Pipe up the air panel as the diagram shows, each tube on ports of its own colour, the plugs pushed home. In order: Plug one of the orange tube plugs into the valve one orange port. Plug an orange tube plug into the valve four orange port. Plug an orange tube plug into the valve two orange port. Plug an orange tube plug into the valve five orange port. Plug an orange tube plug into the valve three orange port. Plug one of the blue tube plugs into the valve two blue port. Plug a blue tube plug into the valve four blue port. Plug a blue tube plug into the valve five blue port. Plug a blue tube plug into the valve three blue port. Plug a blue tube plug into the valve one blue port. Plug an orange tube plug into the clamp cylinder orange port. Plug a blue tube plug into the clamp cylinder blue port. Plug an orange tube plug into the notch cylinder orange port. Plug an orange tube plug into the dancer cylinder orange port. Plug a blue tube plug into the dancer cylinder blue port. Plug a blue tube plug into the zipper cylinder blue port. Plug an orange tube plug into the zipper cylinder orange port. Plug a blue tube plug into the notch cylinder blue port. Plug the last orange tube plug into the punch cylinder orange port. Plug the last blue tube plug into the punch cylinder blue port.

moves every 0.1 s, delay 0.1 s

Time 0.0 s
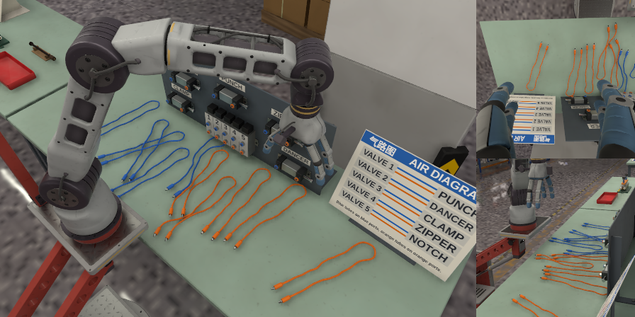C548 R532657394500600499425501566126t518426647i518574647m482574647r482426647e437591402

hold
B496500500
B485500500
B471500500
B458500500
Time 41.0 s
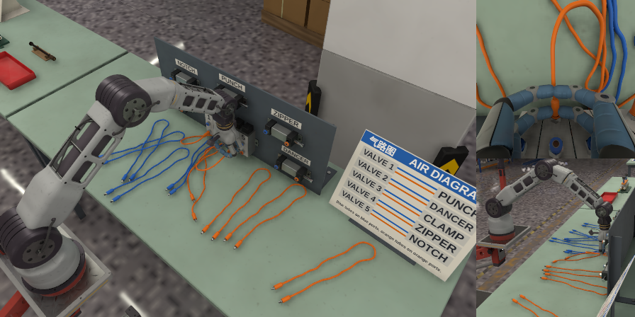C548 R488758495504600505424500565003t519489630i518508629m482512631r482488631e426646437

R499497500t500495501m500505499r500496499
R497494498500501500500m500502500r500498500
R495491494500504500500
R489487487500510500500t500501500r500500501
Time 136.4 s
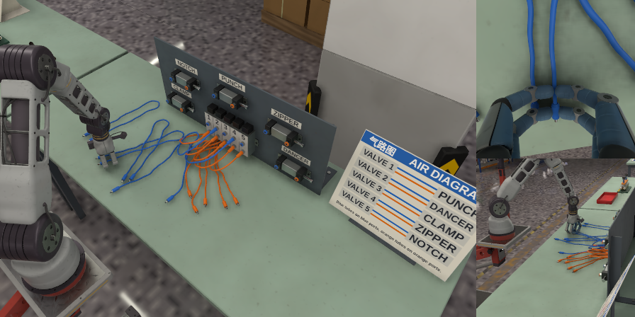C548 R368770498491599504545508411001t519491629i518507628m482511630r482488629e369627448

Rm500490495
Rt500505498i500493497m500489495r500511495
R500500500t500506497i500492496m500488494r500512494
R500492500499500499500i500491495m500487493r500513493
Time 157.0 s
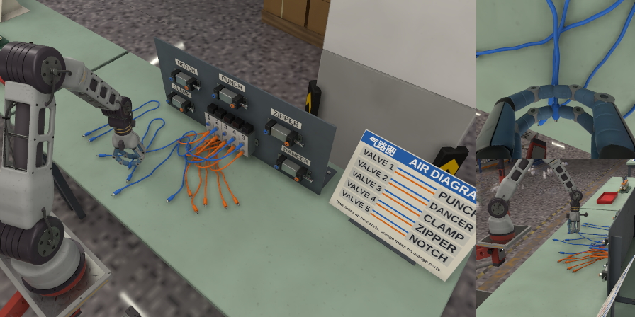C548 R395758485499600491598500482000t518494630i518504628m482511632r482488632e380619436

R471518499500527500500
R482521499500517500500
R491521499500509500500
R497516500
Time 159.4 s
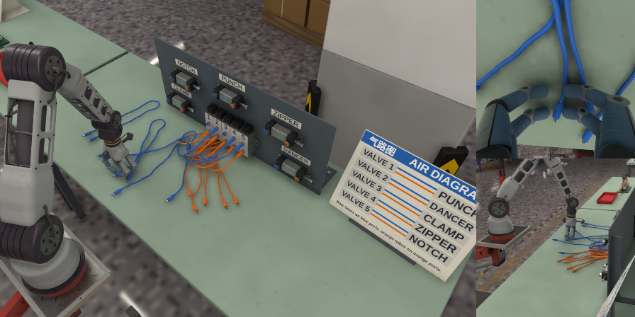C548 R383770485496600493586500448019t518483631i518519629m482517631r482483631e376625445

R500501500t500501500i500502504r500502500
R500498500500500501500t500500499i500501502r500501500
R501494499500503501500t500502499i500497499m500496498r500504498
R502491499499507501500t500505498i500493496m500492497r500507497
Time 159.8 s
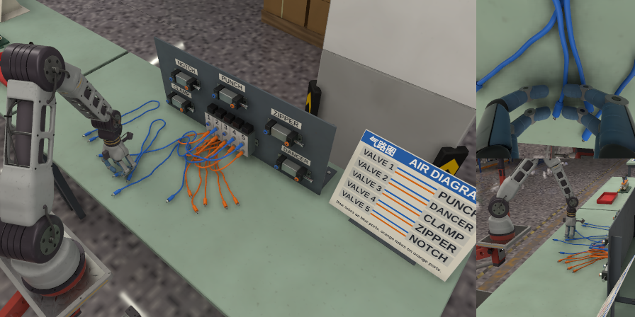C548 R383769485496600493585500448019t518484630i518518631m482516630r482484630e376624444

R504494499500515500500t500506498i500490495m500491496r500509496
R505501498500521500500t500505498
R503507498500515500500t500497502i500502503m500505503r500495503
R501510499i500505504
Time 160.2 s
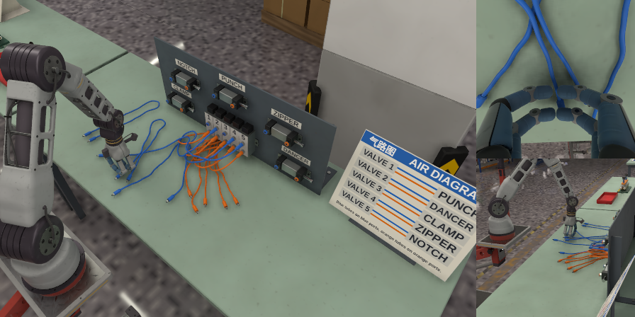C548 R385768484494600494571500430004t518489628i518510627m482508627r482492627e377623442

R500509500
R500507500m500506504r500497501
Ri500501500m500507506
Rm500509507
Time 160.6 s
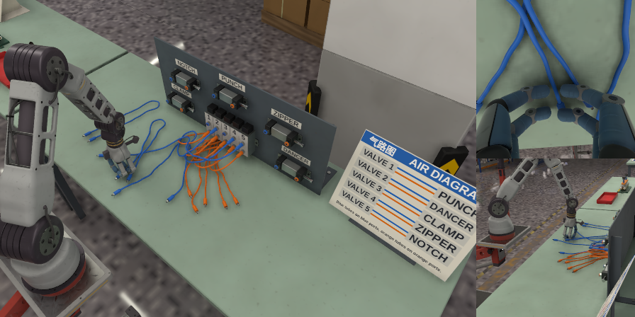C548 R385770484494600494570500428014t518485631i518515631m482510625r482485631e378625444

Ri500501500m500510508
Rm500511509
Rm500511510
Rm500512511
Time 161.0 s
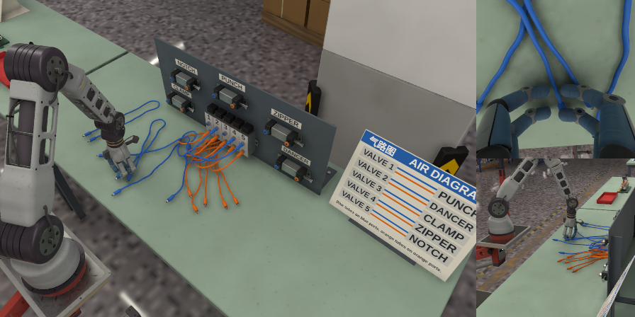C548 R385770484494600494570500428015t518485631i518515631m482511626r482485631e378625444

Rm500513511
Rm500513511
Rm500514512
Rm500514512
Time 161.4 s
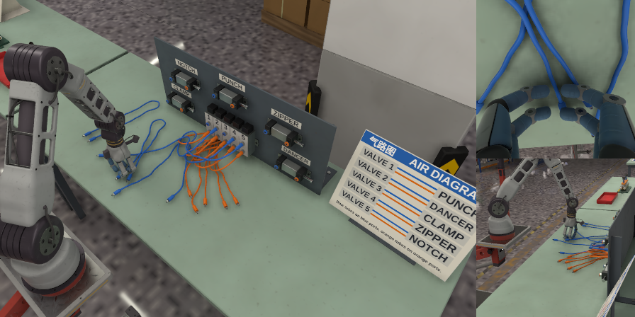C548 R385769484494600494570500428015t518485631i518515631m482513627r482485631e378625443

hold
R500506499501499500500m500515512
R500503499501497500500
R499491498500491500500m500516511
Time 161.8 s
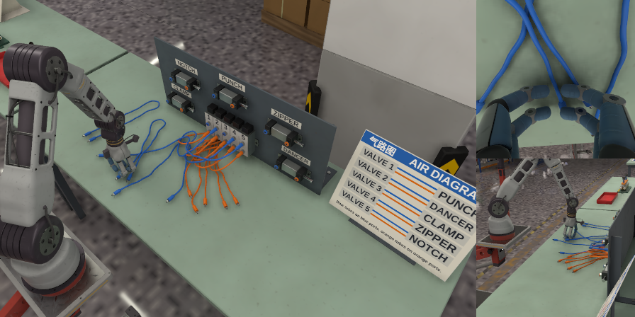C548 R385769484494600494570500429015t518485631i518515631m482514630r482485631e378624443

R498477497500484500500
R498460498501476500500m500504502
R498446498501470500500m500491494
R497448498500471500500m500488492
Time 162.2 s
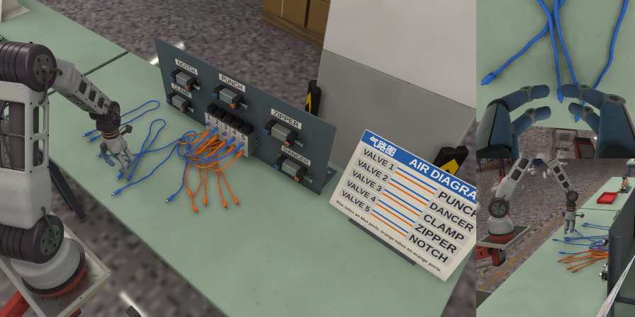C548 R385756484496600493587500451015t518485631i518515631m482527639r482485631e375618436

R498459498500477500500m500491493
R499474499500485500500m500495496
R499487499499493500500
R500496500499498500500
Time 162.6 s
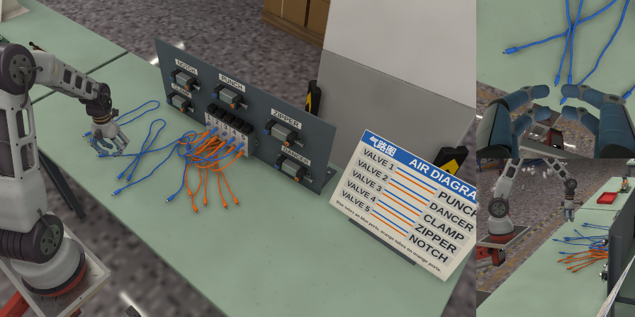C548 R384740483499600492598500480015t518485631i518515631m482516631r482485631e371610423

hold
hold
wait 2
R500503500500501500500
R501508500501503499500
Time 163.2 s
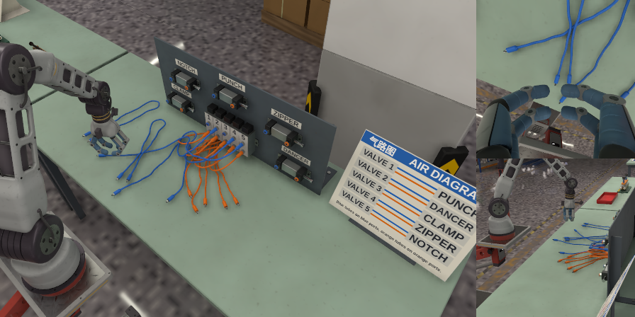C548 R384740483499600492598499480015t518485631i518515631m482515631r482485631e371610423

R503522500502509495500
R504535500502515491500
R504544500502517491500
R504546499502515492500
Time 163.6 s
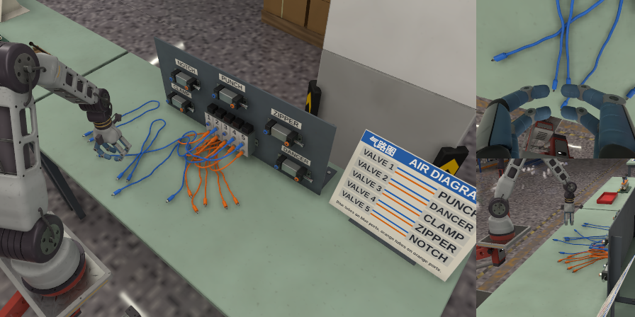C548 R385751483506600494593492464015t518485631i518515631m482515631r482485631e371615432

R503542500501509494500
R501533500501504497500
R500522500
R500513499
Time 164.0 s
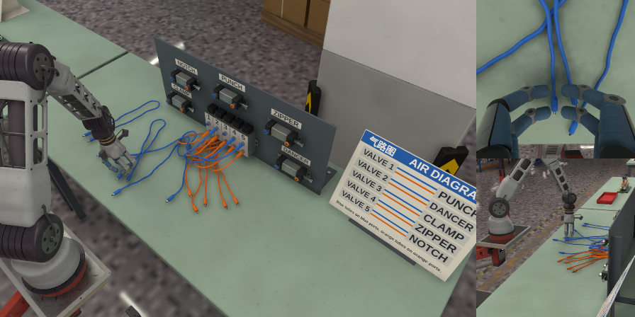C548 R387767483512599494587486453015t518485631i518515631m482515631r482485631e372622441

R500507500
R500503500
R497501502500502502500
R495500503499504505500
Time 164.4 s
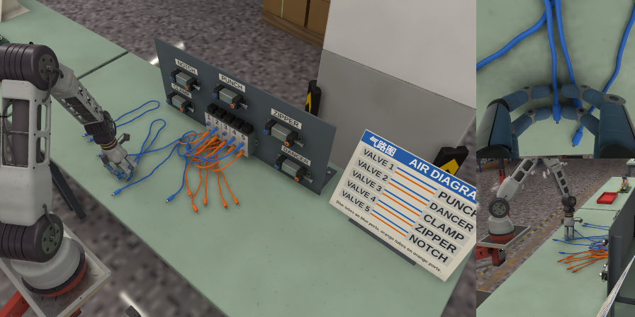C548 R387770483512599494587486453015t518485631i518515631m482515631r482485631e372624444

R495500504499506510500
R496500504500506513500
R499502502500504509500
R501504500500501504500
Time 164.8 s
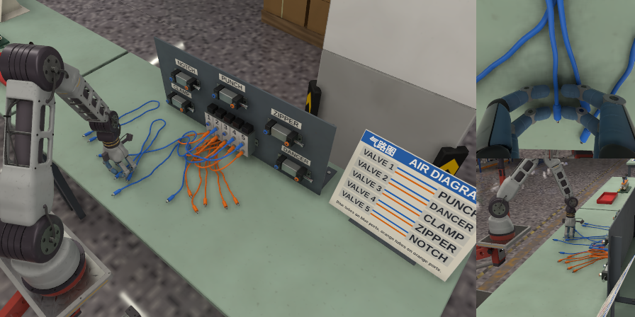C548 R384771484497600493584499446015t518485631i518516631m482515631r482485631e376625445

hold
R501503499
hold
Ri500500501
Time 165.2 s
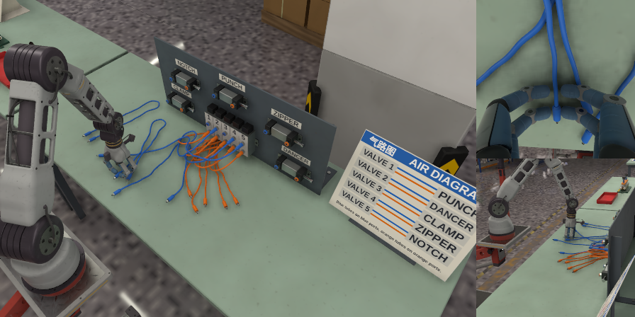C548 R384771484496600493584500446014t518485630i518515630m482515630r482485631e377625445

hold
hold
Rt500502501i500498501m500497500r500504500
Rt500504501i500496501m500496500
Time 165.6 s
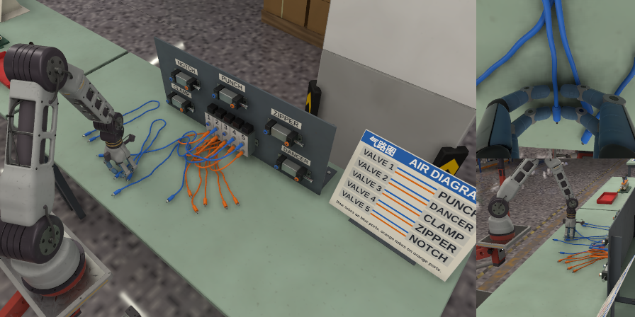C548 R384771484496600493584500446014t518485630i518515630m482515630r482485631e377625445

Rt500501500i500499500m500498499r500502499
R500503500t500504498i500492497m500492496r500507496
Rt500507495i500487493m500487492r500513492
Rt500508495i500486492m500486492r500515491
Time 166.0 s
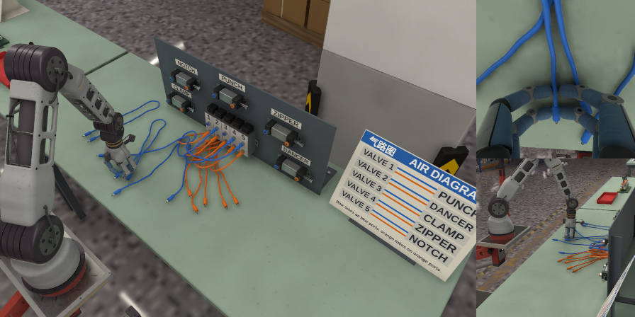C548 R385771484496600493584500446007t518489629i518512629m482512630r482488630e377625445

Ri500488494r500514492
Rt500506498m500486493
hold
R499500500t500506497r500515492
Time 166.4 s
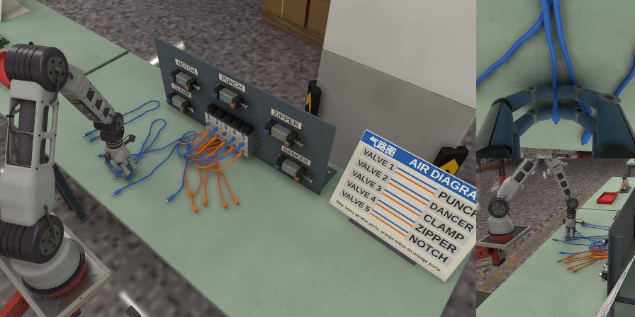C548 R385771484496600493584500446002t518491628i518509628m482511630r482488630e377625445

R499497500t500506497i500488494m500485492
R499487500
R500478500r500516492
R500478500t500507496i500488493
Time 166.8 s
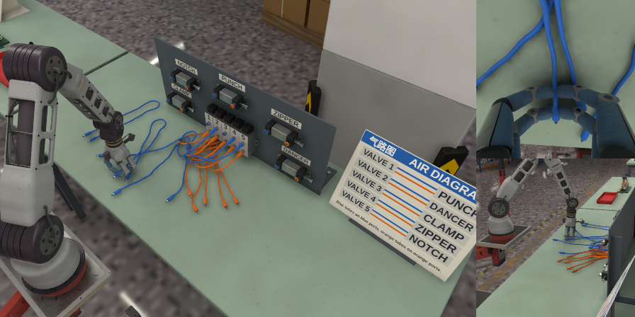C548 R384769484495600493584500446001t518492629i518509629m482511630r482488630e376624443

R500486500r500516491
R500493500
Rm500484491
hold
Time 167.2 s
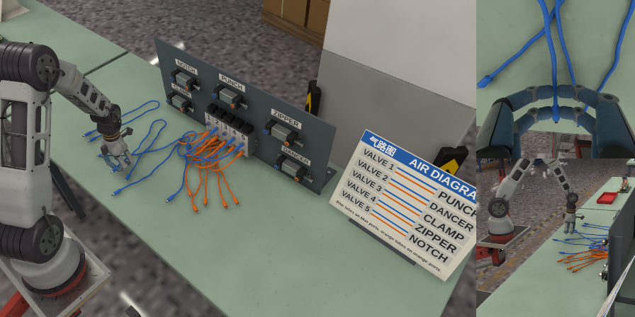C548 R384762484495600493584500446001t518492629i518509629m482511631r482489631e375620438

hold
R502498500500499500500t500511493i500482488m500479486r500522486
R504495500500495500500t500513491i500479486m500476483r500524483
R511488500500486500500r500525483
R520480500500475500500
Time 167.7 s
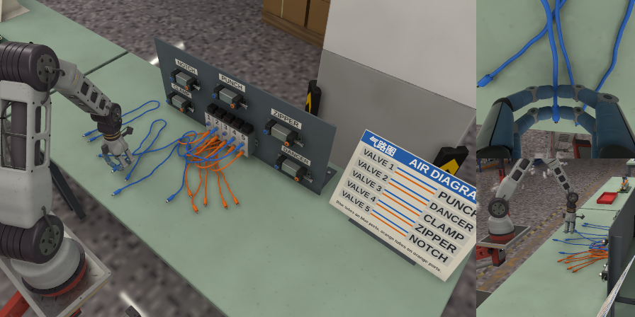C548 R386760484496600493587500451000t518492629i518508629m482511631r482489631e376619437

R530471500500464500500
R536465499500456500500
R541465499500451500500m500476483
R543469499499449500500
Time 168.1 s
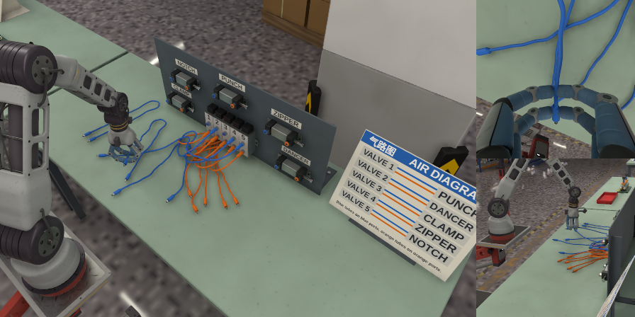C548 R400747483500600492600500507000t518492629i518508629m482511630r482489631e379614427

R545478499499449500500
R547486499500449500500
R548493499500448499500
R548495498500448499500
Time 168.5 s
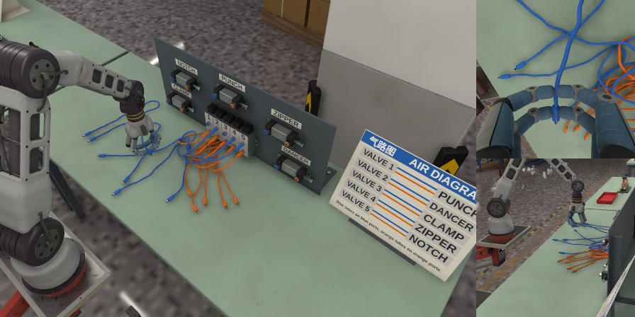C548 R417739483505600493574501568000t518492629i518508629m482511630r482489631e384613424

R548497498500450499500
R547498499500451499500t500513491
R546499500500452499500
R545500501501453499500r500525482
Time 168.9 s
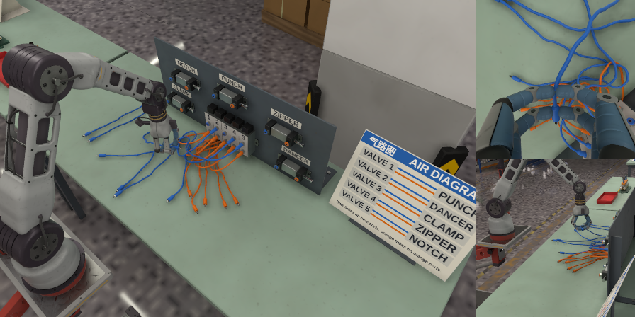C548 R441737482510600500498500600000t518492629i518508629m482511631r482489631e394615422

R544505504501457499500m500475483
R542510509500462499500
R538516515500469499500
R533518519501477500500t500513491
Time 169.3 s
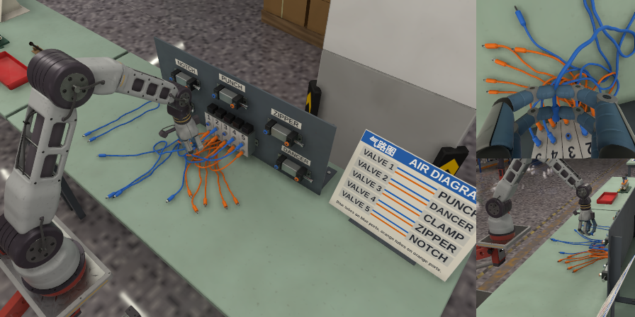C548 R458739484509599506445500584000t518493629i518508629m482511631r482489631e403620424

R527517520501485500500
R521514519500491499500
R514509516500495499500
R509505511
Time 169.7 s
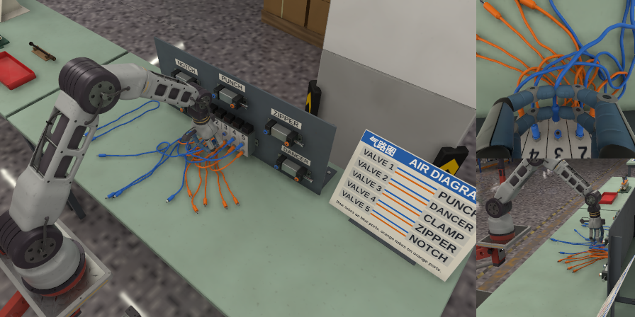C548 R470746492507599508426500567000t518493629i518508629m482511631r482489631e412630431

R505502506
R502501503
hold
Ri500479485
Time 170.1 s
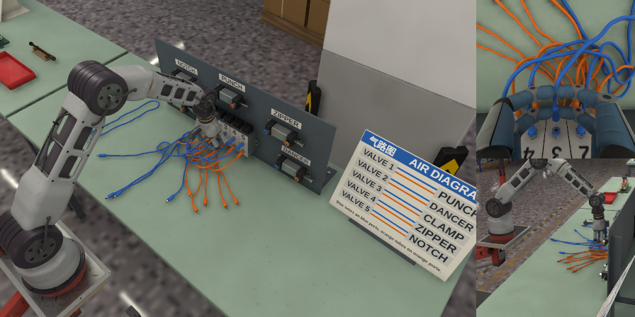C548 R473748495507599508425500566000t518493629i518508629m482511631r482489631e414633433

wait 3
R502500501
R503500503499499501500
R505499505498499502500
R506499507497499502500
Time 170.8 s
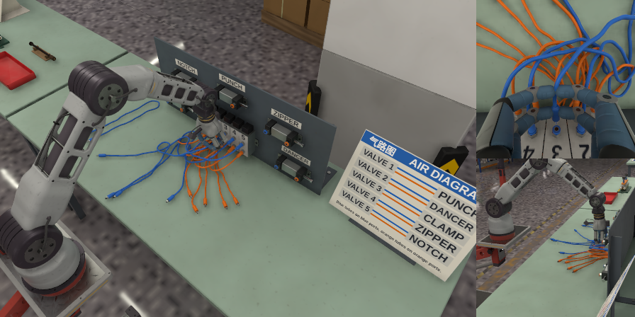C548 R474747496507599508424500566000t518493629i518508629m482511631r482489631e415633434

R507500507
R506500507499500501500
R505500507
R505500507
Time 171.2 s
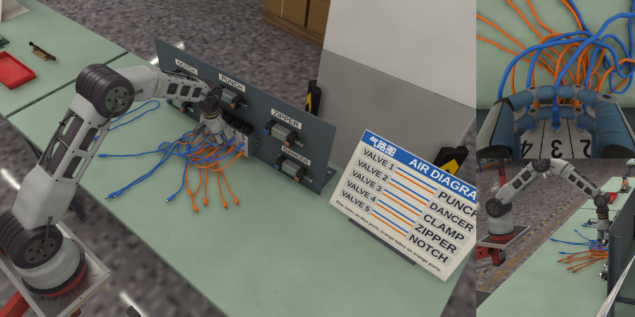C548 R477747499504600504424500565000t518493629i518508629m482511631r482489631e418638437

R506500507
R506500507
R506500507
R505500506
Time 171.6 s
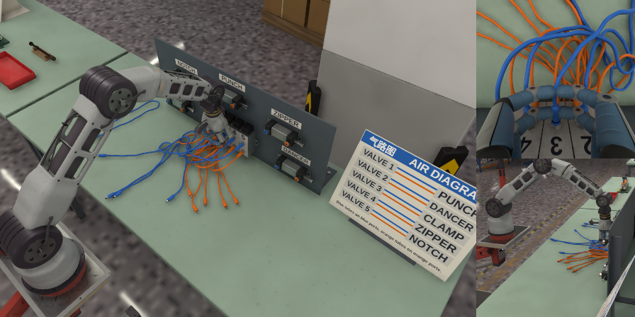C548 R478747501505600504424501565000t518493629i518508629m482510631r482489631e418640438

R504500504
hold
hold
R502500502
R500500500
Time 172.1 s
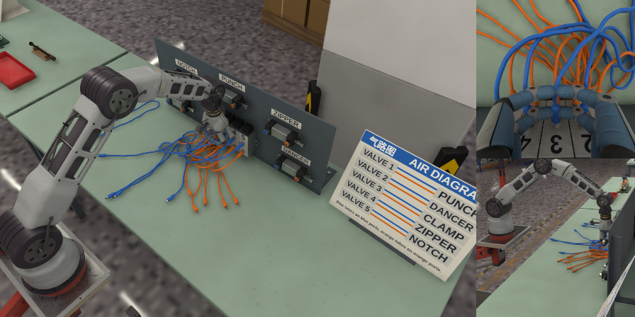C548 R478747501505600504424501565000t518493629i518508629m482510631r482489631e418640438

R499500499
R499500499
R499500499
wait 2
Rt500511492i500481487m500478484r500523484
Rt500504497i500491494m500488492r500513492
Rt500495501i500503500m500500498r500501498
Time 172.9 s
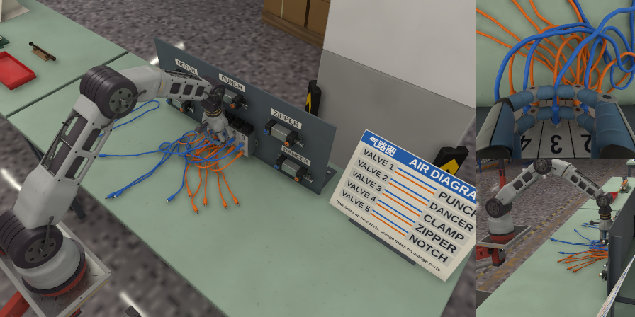C548 R478747501505600505424501565000t518493629i518508629m482510631r482489631e418639437

Rt500492502i500507502m500505500r500496500
R500500499t500492502i500509502m500505500r500496500
Ri500507501m500505500r500496500
Rt500499500i500503500m500505500
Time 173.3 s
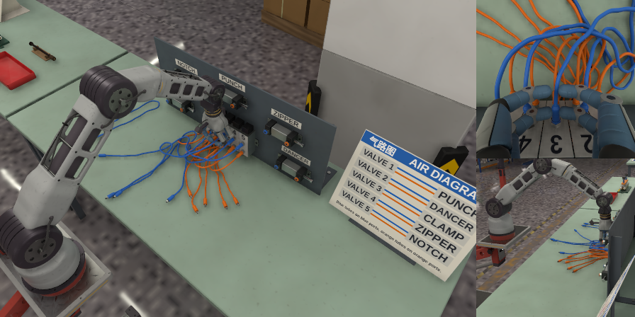C548 R478747500505600505424501565014t518485631i518514631m482513630r482487630e418639437

Ri500500499m500504501r500496501
Ri500499500
Ri500499500
R500500500
Rr500497502
R498497499500501500500m500502501
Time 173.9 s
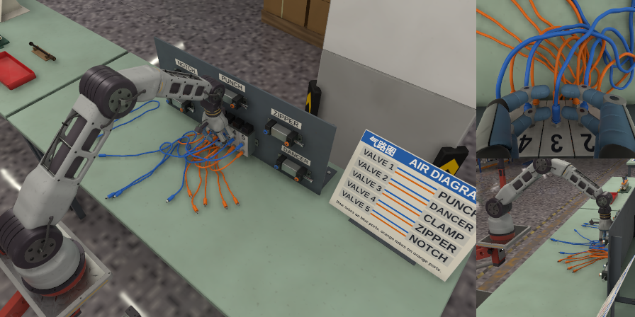C548 R478747500505600505424501565015t518485631i518516631m482516630r482484630e418639437

R496493497500502500500m500501501
R492487491500507500500m500499500r500500501
R486483484500515500500m500498500r500502499
R478480479500523500500
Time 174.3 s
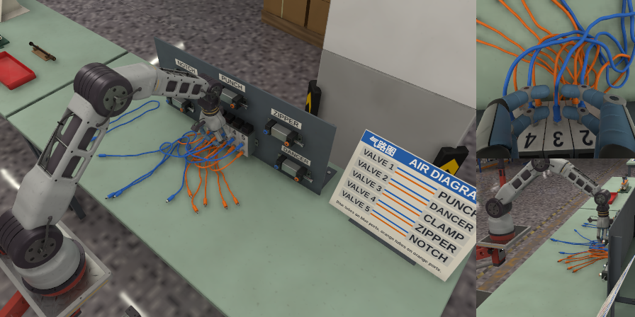C548 R475743498505600504430500571015t518485631i518516630m482517631r482483632e416636435

R470481478500529500500
R461485485500534500500
R453491499499539500500
R445497511499542500500
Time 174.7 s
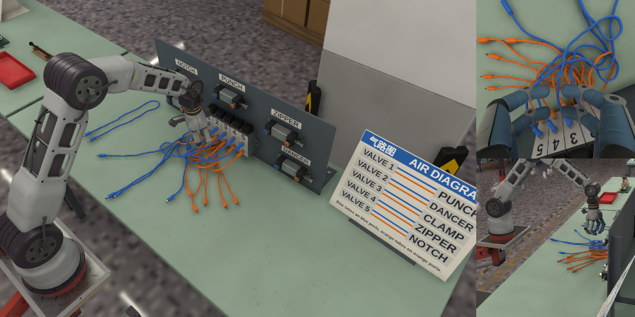C548 R458735491507600502477500597015t518485631i518516630m482516631r482484631e403622428

R441501519499543500500
R439502523500543500500
R438503524500544501500
R438502523500544501500
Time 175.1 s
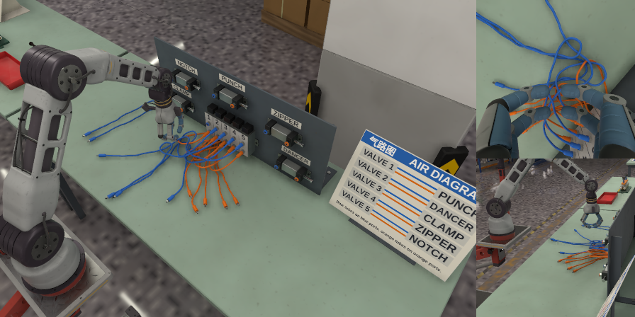C548 R435736499508600497533500594015t518485631i518516630m482516631r482485631e393620432

R438503523499544500500
R438503524500544500500
R438503524500544500500
R439502523500544500500
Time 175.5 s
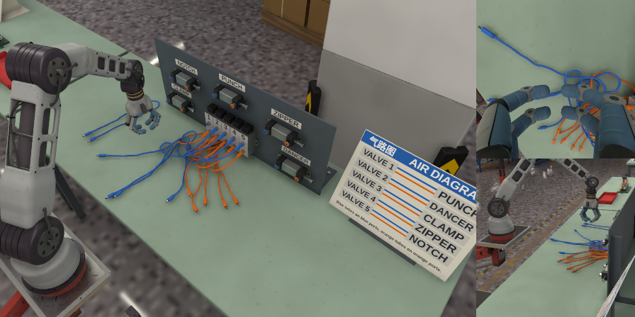C548 R404737511504600493588500547015t518485631i518516630m482516631r482485631e379622440

R438503523500544501500
R438503524500544501500
R439502524500544500500
R439503523500544500500
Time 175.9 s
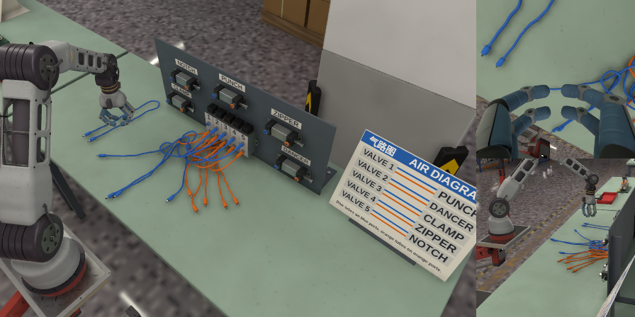C548 R377738522499600492598500482015t518485631i518516630m482516631r482485631e369626447

R440502522500544501500
R446503520500539501500
R456502517500532500500
R469501512500522500500
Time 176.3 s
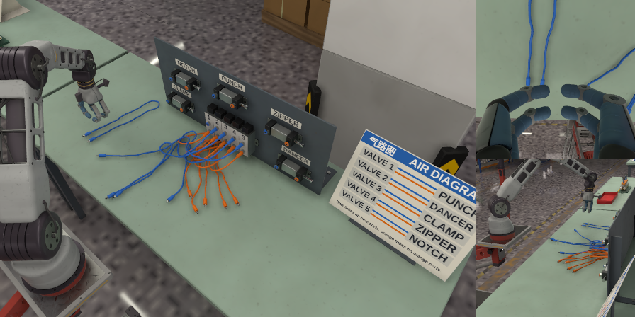C548 R353739531495600494573500431015t518485631i518516630m482516631r482485631e359631452

R483500506500512501500
R494501502500505501500
hold
hold
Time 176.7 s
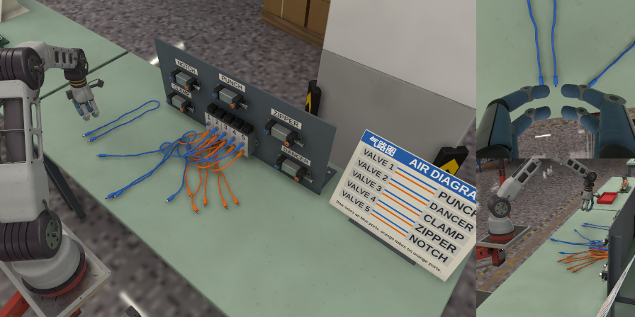C548 R349740533493600495564500423015t518485631i518516630m482516631r482485631e357632453

hold
R500503500
R500509500
R499524500
R499539499
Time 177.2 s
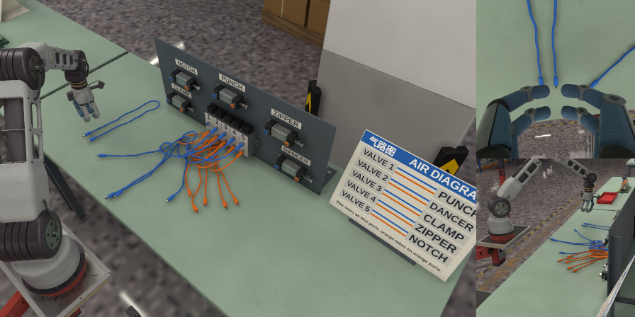C548 R348742533493600495564500424015t518485631i518516630m482516631r482485631e357632454

R499548499500499500500
R500548499
R500541500
R500532500
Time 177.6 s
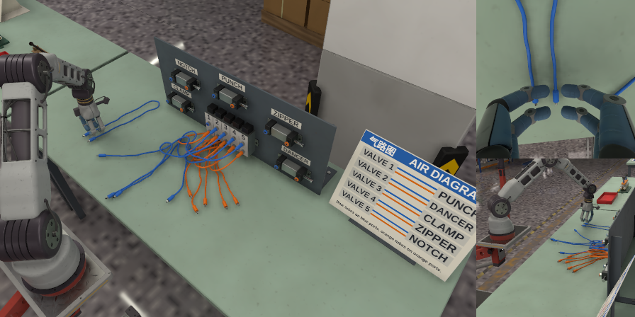C548 R348765532493600494565500424015t518485631i518516630m482516631r482485631e356643462

R500521500
R500513500
R500507500
hold
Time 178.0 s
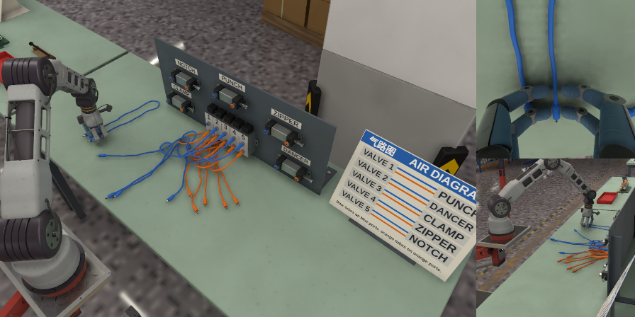C548 R348771533493600495565501424015t518485631i518516630m482516631r482486630e356646465

hold
Rr500497502
hold
Rr500496503
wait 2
Rt500503500i500497500m500496499r500501501
Rt500501500i500498500m500497499r500501500
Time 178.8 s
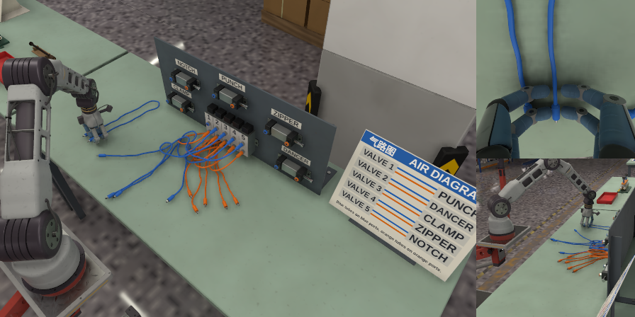C548 R348771532492600495565501424014t518485630i518515630m482515631r482487630e357646465

Rt500505498i500493497m500492496r500506497
Rt500505497i500492496m500492495r500507496
Rt500502499i500497498m500496498r500504498
Rt500501500i500498500m500495499r500504499
